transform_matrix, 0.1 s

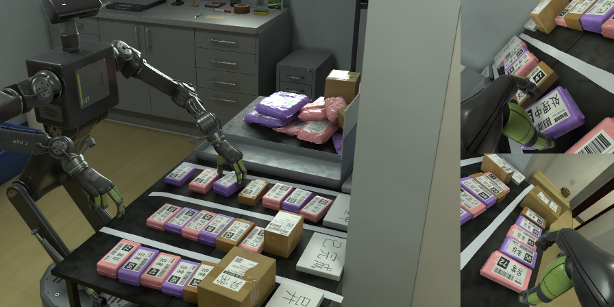R 439 -396 186, 8 0 -100, 100 2 8, 84, tips 15 -3 124, 24 96 125, 7 96 125, -10 40 66, -21 39 59. L 567 151 47, 8 0 -100, -98 19 -8, 79, tips 15 0 125, 24 -94 125, 7 -94 126, -10 -40 66, -22 -39 60. Base. Camera 1419 -1477 1073, -41 79 -45, 89 46 -2
right matrix: -0.024 0.997 0.079 0.439 1.000 0.023 0.005 -0.396 0.003 0.079 -0.997 0.186; gripper: 0.084; thumb: 0.015 -0.003 0.124; index: 0.024 0.096 0.125; middle: 0.007 0.096 0.125; ring: -0.010 0.040 0.066; little: -0.021 0.039 0.059
left matrix: -0.191 -0.979 0.077 0.567 -0.982 0.191 -0.004 0.151 -0.010 -0.076 -0.997 0.047; gripper: 0.079; thumb: 0.015 0.000 0.125; index: 0.024 -0.094 0.125; middle: 0.007 -0.094 0.126; ring: -0.010 -0.040 0.066; little: -0.022 -0.039 0.060
base: 0.000 0.000 0.000

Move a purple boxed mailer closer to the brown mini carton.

right matrix: -0.024 0.997 0.079 0.439 1.000 0.023 0.006 -0.396 0.004 0.079 -0.997 0.186; thumb: 0.015 -0.003 0.125; index: 0.023 0.096 0.125
left matrix: -0.190 -0.979 0.079 0.567 -0.982 0.190 -0.004 0.150 -0.011 -0.078 -0.997 0.033; gripper: 0.080; little: -0.021 -0.039 0.060
